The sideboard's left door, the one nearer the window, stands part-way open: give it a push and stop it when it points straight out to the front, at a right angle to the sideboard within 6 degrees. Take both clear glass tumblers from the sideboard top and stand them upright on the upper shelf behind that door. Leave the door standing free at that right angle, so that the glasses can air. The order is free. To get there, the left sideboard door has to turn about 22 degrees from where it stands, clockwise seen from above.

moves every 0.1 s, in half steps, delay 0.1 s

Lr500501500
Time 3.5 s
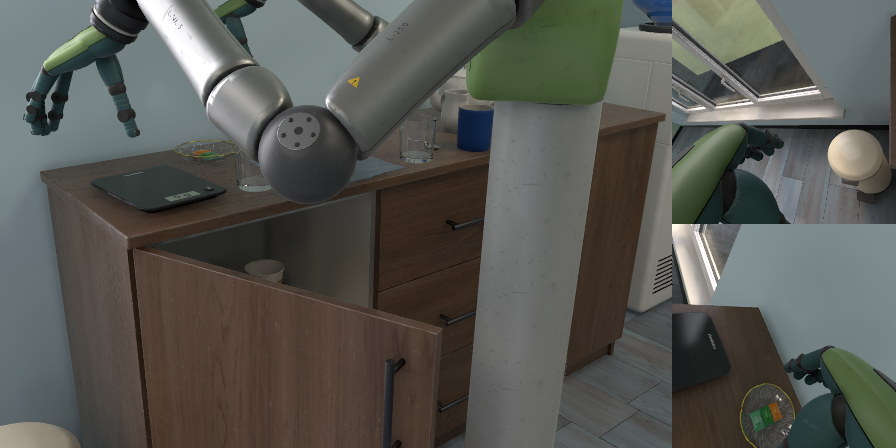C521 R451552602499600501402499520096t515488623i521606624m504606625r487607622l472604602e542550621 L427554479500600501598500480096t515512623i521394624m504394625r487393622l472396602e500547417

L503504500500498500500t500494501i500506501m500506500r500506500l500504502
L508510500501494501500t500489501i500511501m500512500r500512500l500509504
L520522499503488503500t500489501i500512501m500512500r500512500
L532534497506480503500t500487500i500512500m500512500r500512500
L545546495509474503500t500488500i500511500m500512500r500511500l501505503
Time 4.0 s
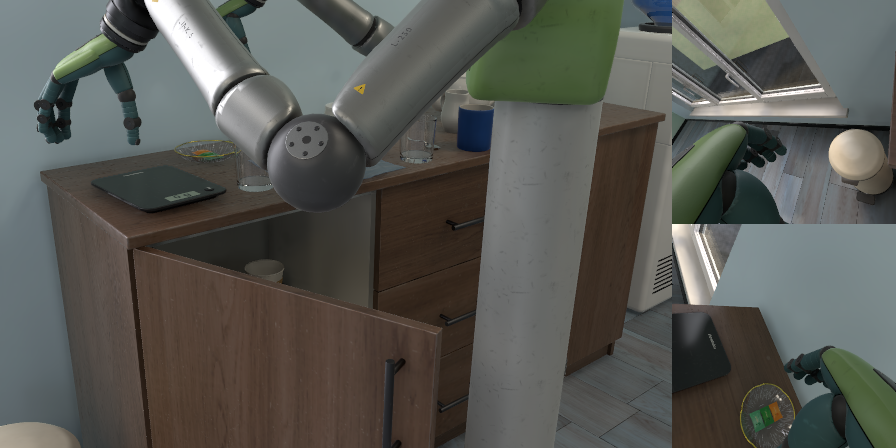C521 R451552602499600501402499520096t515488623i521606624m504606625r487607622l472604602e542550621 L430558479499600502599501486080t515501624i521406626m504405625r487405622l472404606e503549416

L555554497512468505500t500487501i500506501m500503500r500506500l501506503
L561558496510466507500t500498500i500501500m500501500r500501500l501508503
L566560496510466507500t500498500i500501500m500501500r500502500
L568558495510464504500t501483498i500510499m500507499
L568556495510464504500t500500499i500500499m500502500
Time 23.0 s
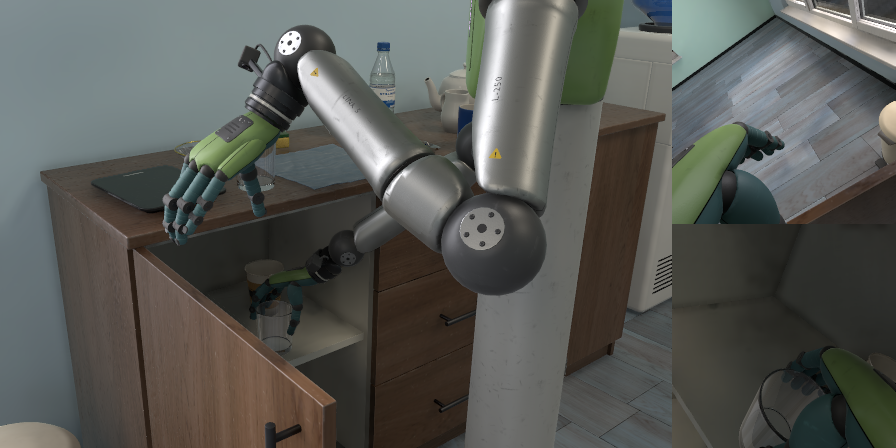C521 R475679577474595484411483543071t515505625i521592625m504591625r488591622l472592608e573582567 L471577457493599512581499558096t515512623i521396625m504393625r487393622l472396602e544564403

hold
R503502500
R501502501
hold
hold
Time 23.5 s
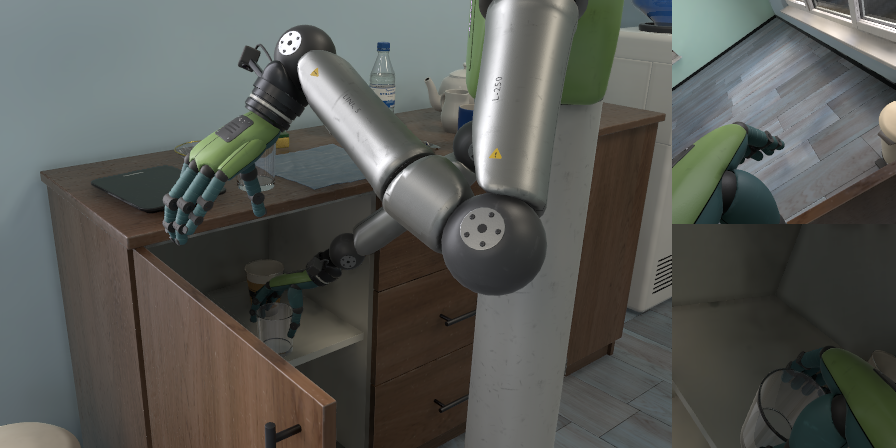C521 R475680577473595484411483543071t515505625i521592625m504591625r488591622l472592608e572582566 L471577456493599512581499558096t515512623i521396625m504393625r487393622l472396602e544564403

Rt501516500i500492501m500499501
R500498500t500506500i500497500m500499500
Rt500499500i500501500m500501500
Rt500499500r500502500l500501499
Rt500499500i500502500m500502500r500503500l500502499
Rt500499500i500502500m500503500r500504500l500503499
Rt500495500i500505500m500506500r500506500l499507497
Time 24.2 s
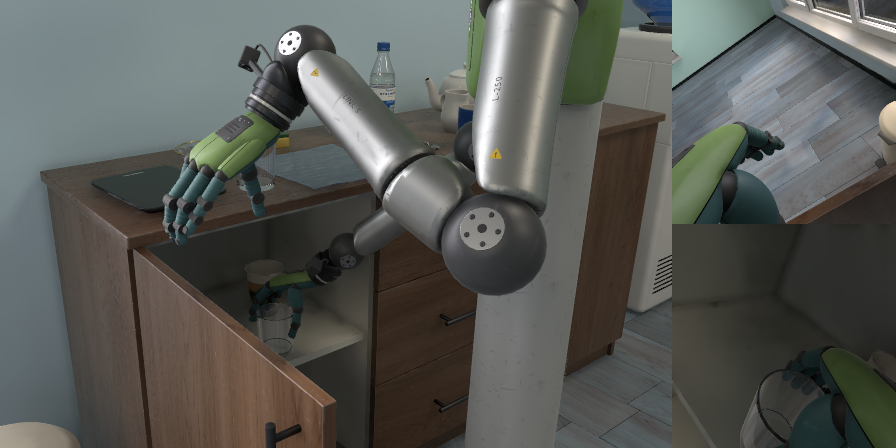C521 R475680577474595484411483543076t515502625i521594625m504592625r488592622l473591609e572582566 L471577456493599512581499558096t515512623i521396625m504393625r487393622l472396602e544564403

Rt500488499i499509500m500510500r500509500l500508497
Rt500486498m500511500r500512500l499510495
Rt500491498i500506499m500508500l499509495
Ri500503499
R501498501
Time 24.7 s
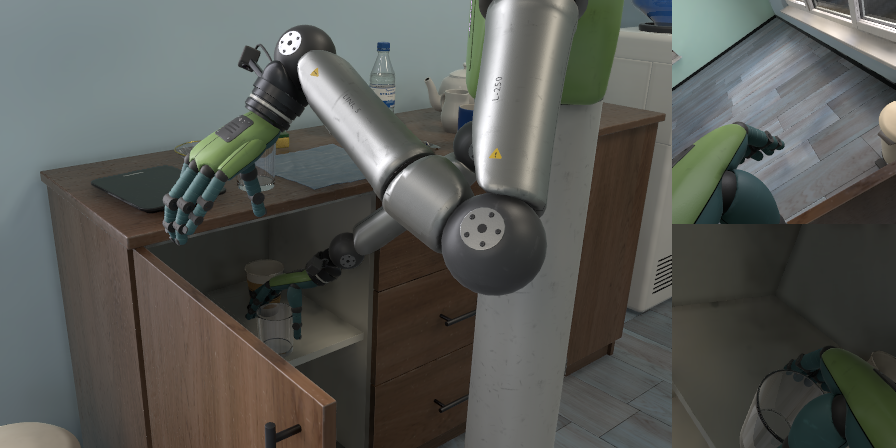C521 R475679577474595484411483543096t515489623i521604625m504605625r488606622l472602604e572582566 L471577457493599512581499558096t515512623i521396625m504393625r487393622l472396602e544564403

R501496501500502500500
R501494501
R501488501500502500500
R502482504500504500500
R503476503500506500500
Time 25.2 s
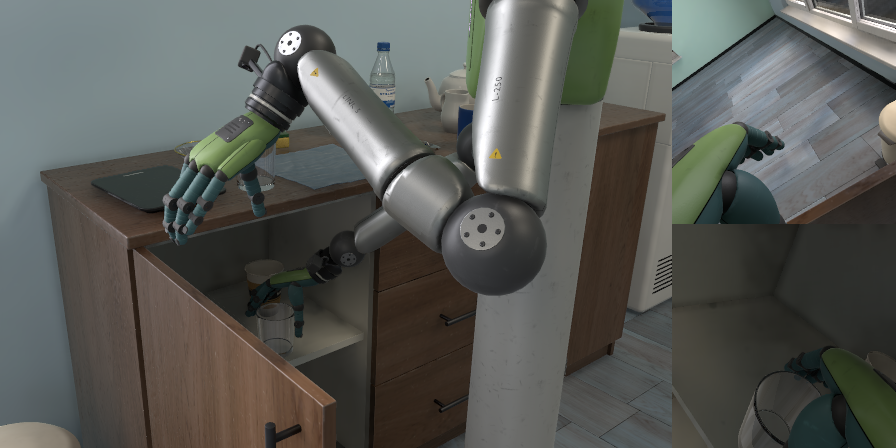C521 R475678577473595484412483544096t515488623i521606624m504606625r488607622l472604602e574582566 L471577456493599512581499558096t515512623i521396625m504393625r487393622l472396602e544564403

R503468503500506500500
R506456503501504501500
R522450488503496508500
R545450466506486514500
R557452444506478514500
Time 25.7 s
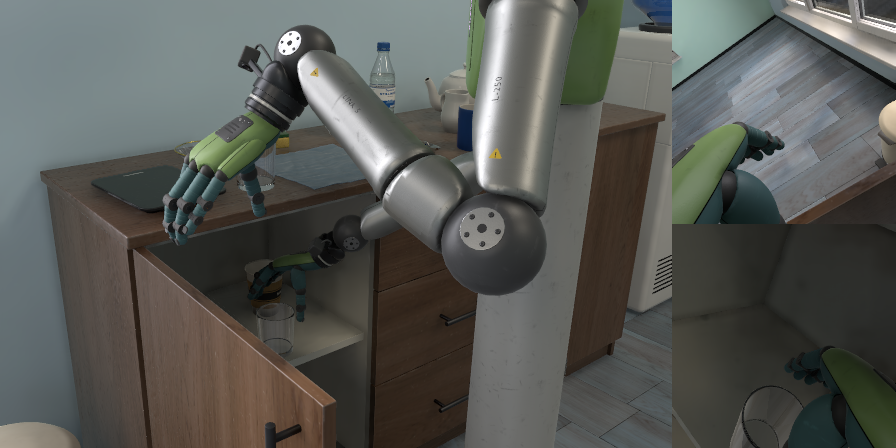C521 R477668577471595486414480546096t515488623i521606624m504606625r488607622l472604602e585583564 L471577456493599512581499558096t515512623i521396625m504393625r487393622l472396602e544564403

R557452427505474510500
R551448422502472507500
R544444421503472506500
R541440421503472503500
R538436424503472503500
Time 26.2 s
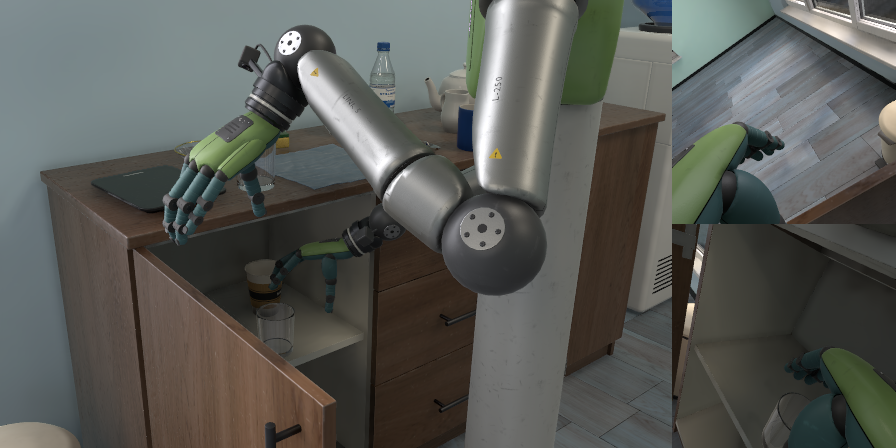C521 R491654558466593483407471524096t515488623i521606624m504606625r488607622l472604602e606580567 L471577457493599512581499558096t515512623i521396625m504393625r487393622l472396602e544564403

R535430426504474501500e536484547
R531424428504474501500e524486547
R526418434506474500500
R520414443506474500500
R511406456507478501500
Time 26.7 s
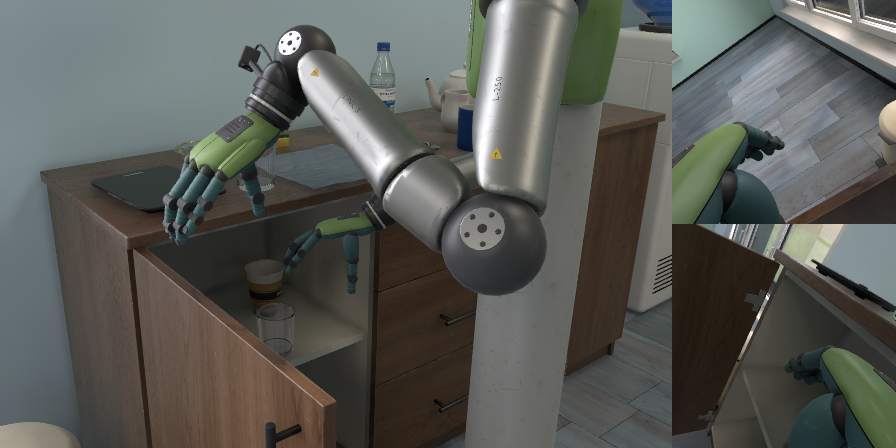C521 R501634539470593480405469500096t515488623i521606624m504606625r488607622l472604602e615576577 L471577456493599512581499558096t515512623i521396625m504393625r487393622l472396602e544564403

R499398472509480503500
R484396491510482501500
R471400511513486501500
R460406528514492502500
R453414541514496502500
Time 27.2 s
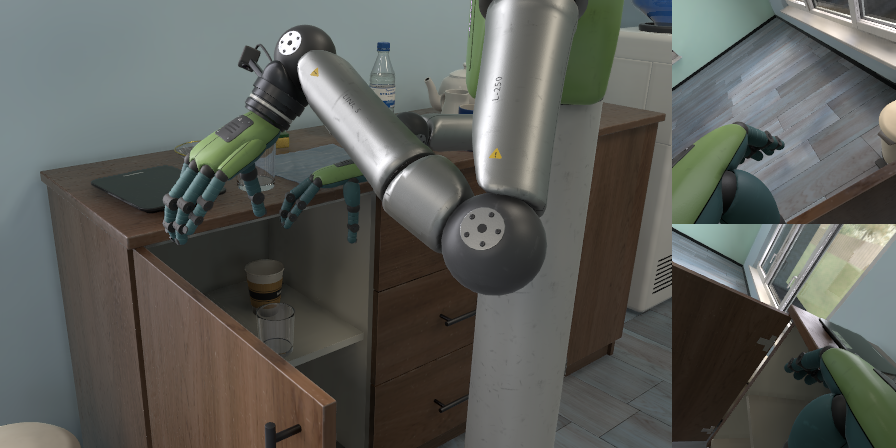C521 R499608533472595484407469480096t515488623i521606624m504606625r488607622l472604602e608576590 L471577457493599512581499558096t515512623i521396625m504393625r487393622l472396602e544564403

R448422553516498501500
R446428559517500499500
R444434563518504498500
R444438566520506496500
R445442571520508496500
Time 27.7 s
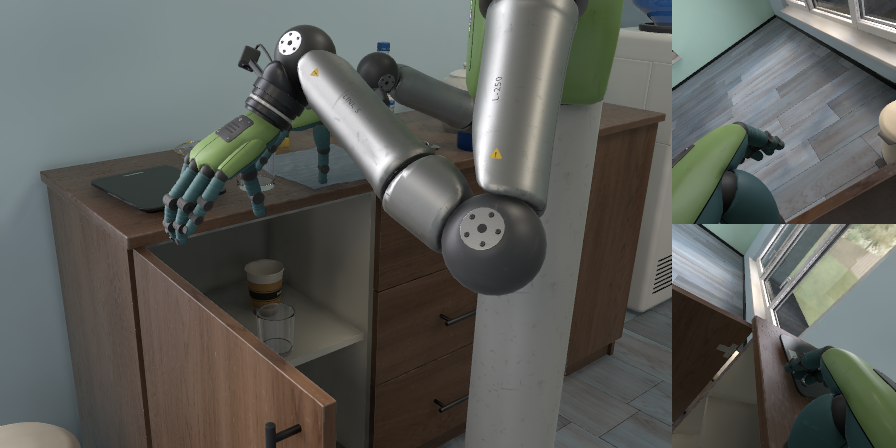C521 R485587548472596499407473475096t515488623i521606624m504606625r488607622l472604602e588576599 L471577456493599512581499558096t515512623i521396625m504393625r487393622l472396602e544564403

R446448573520508496500
R452456570520508496500
R460464561518510495500
R473476543513508495500
R483484528508504497500
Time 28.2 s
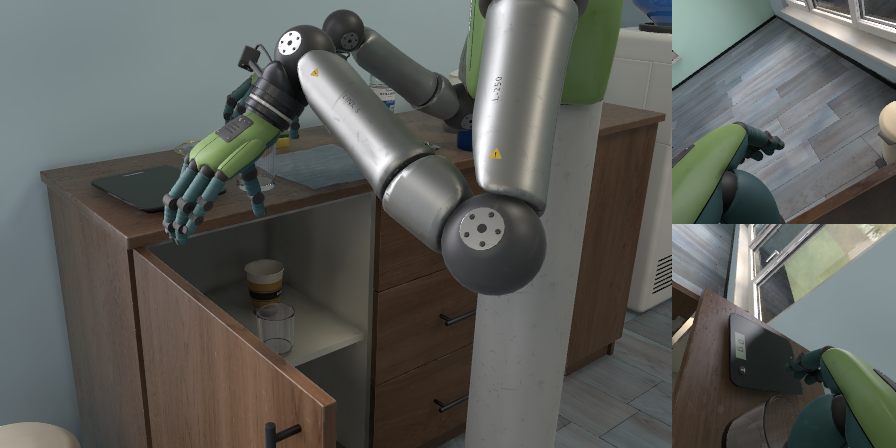C521 R472573567477596518404481478096t515488623i521606624m504606625r488607622l472604602e569572606 L471577457493599512581499558096t515512623i521396625m504393625r487393622l472396602e544564403

R492492514
R496498504
hold
hold
hold
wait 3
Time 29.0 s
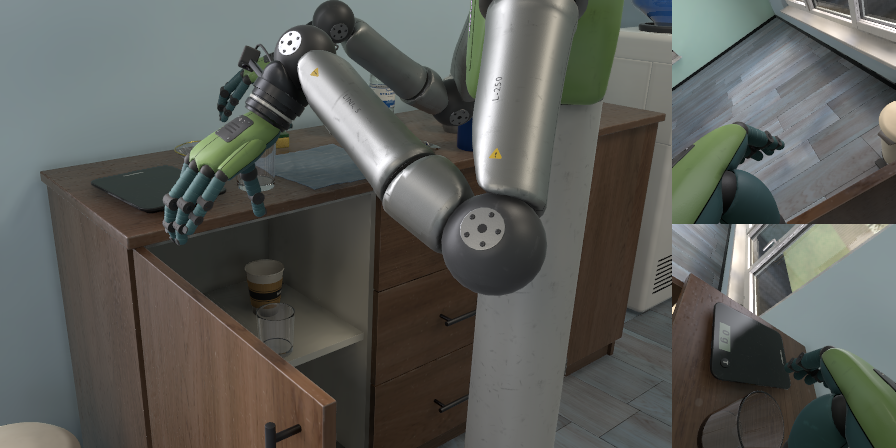C521 R470571571478595522404483480096t515488623i521606624m504606625r488607622l472604602e565571607 L471577456493599512581499558096t515512623i521396625m504393625r487393622l472396602e544564403

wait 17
R500504500500504500500
R499510501500508500500
R496522502500512500500
R494532503501516501500
R496542504501520501500
R499546504500520500500
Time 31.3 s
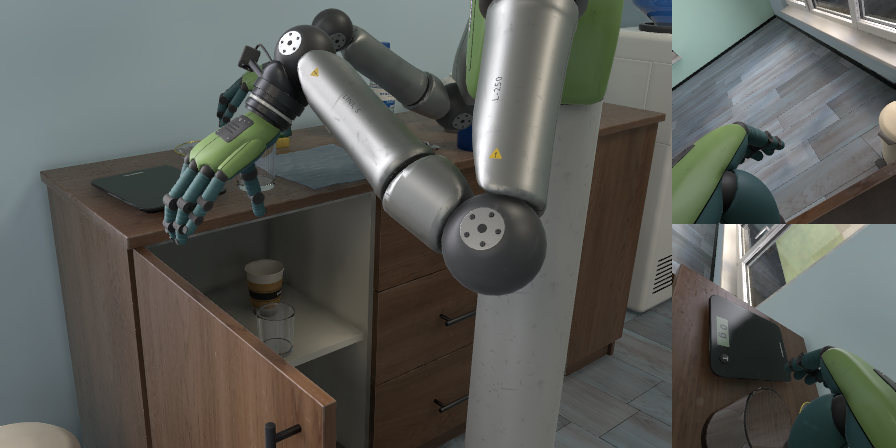C521 R469576571480595524402482488096t515488623i521606624m504606625r488607622l472604602e567573604 L471577457493599512581499558096t515512623i521396625m504393625r487393622l472396602e544564403

R499548504500518500500
R497542506500516500500t500506501i500493501m500497500r500497500l500499501e512508484
R499532504500512500500m500495500r500495500l500497502e508506491
R500522503500508500500t500505501i500495501m500495500
R500512500t500503501i500499500m500499500r500496500l500496502
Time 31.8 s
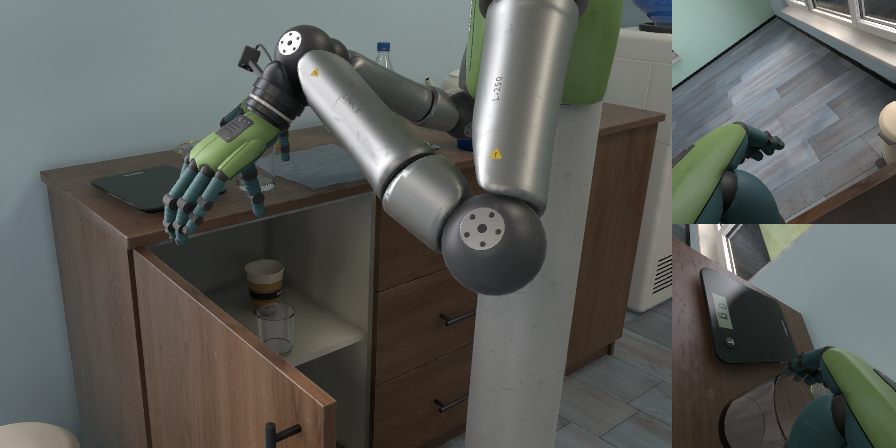C521 R469587573484595526402482504094t515493624i521600625m504604625r488604622l472603603e570576599 L471577457493599512581499558096t515512623i521396625m504393625r487393622l472396602e544564403

R500504500500502500500t500500501m500498500
Rm500498500
Rt500503500i500497500m500497500r500498500l500503499
Rt500509500i500491500m500493500r500493500l500499501
Rt500510499i500487500m500488500r500488500l501496502
